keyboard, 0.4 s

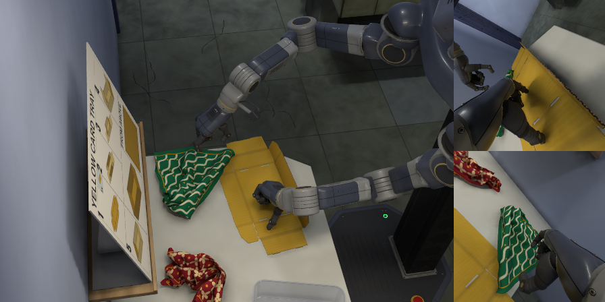R -28 1397 1120, 0 100 -1, -87 -1 -49, 40, tips 16 9 115, 15 84 117, 6 44 74, -10 40 66, -22 39 60. L 126 1470 946, -37 93 -6, 19 2 -98, 68, tips 15 11 122, 15 -99 126, 6 -44 75, -10 -40 67, -22 -39 60. Base. Camera 1484, 1 79 62, 100 -1 0

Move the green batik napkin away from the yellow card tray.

R> a12 f2 q1 x1 L> x15
